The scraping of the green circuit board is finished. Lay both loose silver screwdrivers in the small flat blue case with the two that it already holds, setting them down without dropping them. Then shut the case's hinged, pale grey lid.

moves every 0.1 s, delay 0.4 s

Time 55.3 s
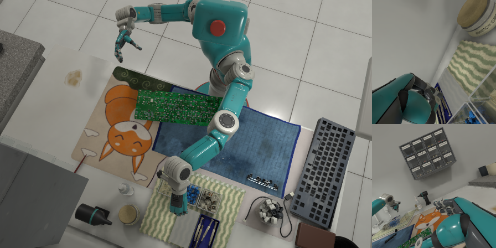C572 R451716386560512421422485439063t510492581i514569582m503570583r492570580l481569568e471750457 L494729259526595484530508595000t514471553i512468582m504471549r493474544l485474539e528710319

hold
hold
hold
L503500503
hold
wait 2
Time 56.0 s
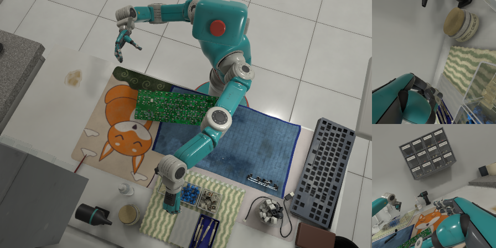C572 R451716386560512421422485439063t510492581i514569582m503570583r492570580l481569568e471750457 L491729260531593482541504591000t514471553i512468582m504471549r493474544l485474539e523709321

L501512501
L500524498
L500529496
L501528497
L501523499
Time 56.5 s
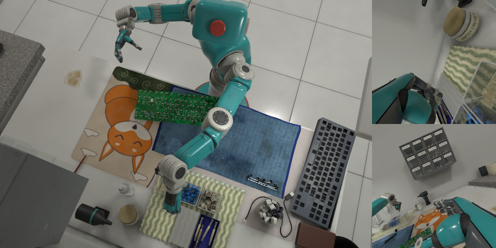C572 R451716387560512421422485439063t510492581i514569582m503570583r492570580l481569568e471750457 L491729260531593482541504591000t514471553i512468582m504471549r493474544l485474539e524710321

L501518500
L502512500
L502508501500500500500
L504503501
L506501500
